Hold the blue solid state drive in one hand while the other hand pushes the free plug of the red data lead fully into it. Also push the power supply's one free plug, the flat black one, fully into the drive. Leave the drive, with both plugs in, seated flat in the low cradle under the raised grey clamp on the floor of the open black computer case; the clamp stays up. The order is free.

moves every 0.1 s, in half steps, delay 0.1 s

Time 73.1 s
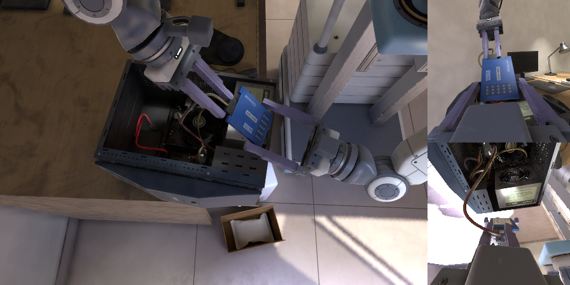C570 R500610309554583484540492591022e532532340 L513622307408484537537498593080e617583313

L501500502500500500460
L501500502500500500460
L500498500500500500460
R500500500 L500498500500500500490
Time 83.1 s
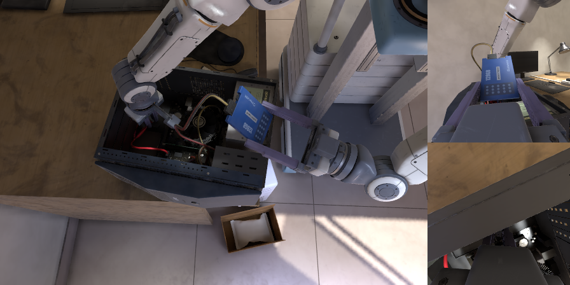C570 R450675331487598511564500577013e516568339 L513623307408484537537498593069e617583313

R509388504 L500500500499500498500
R513380503499496498500 L499504498495500491500
R516376500499490498500 L497508497493498483500
R525378493499482498500 L496512493489498474500
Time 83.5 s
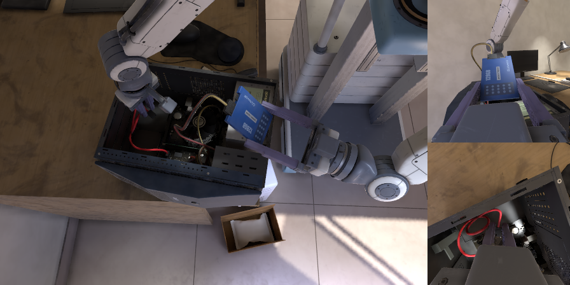C570 R452657331488599510564500577013e519555340 L513623307408487537537498593069e617583313

R532380487500476500500 L494514491487498466500
R546390477502470499500 L492518488483498461500
R559400465500466500500 L492520488482498457500
R573420456499464498500 L494520487482496457500
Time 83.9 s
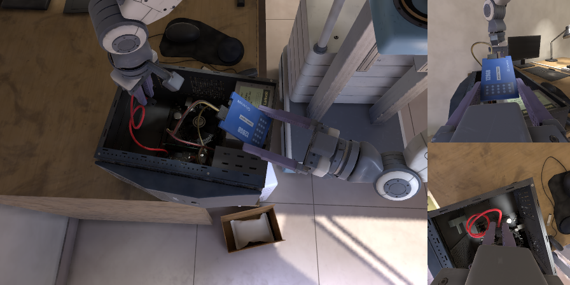C570 R458638329487599509553500585013e526540341 L512625305407506536536498593069e618575313

R581438447499464498500 L494520487482496457500
R581462447499470498500 L494520487482496457500
R577480448500478500500 L494520487482498457500
R569496455500486500500 L494520487482498457500
